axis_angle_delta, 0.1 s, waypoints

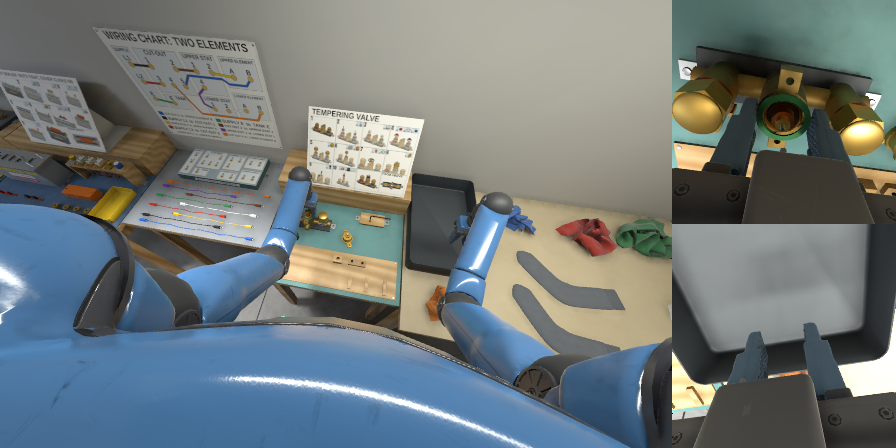R 530 -361 141, 0 0 -100, 0 -100 0, 36. L 579 228 77, 0 0 -100, -1 -100 0, 47. Base. Head 11 60. Camera 96 12 882, 49 9 -87, 19 -98 0

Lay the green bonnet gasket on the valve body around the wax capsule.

right position: 0.0 0.0 0.0; rotation: -0.40 -0.92 0.02 0.2
left position: 0.0 0.0 -0.3; rotation: 0.38 -0.50 0.78 0.7; gripper: 5.6
base: 0.0 0.0 0.0
head: -0.1 0.0
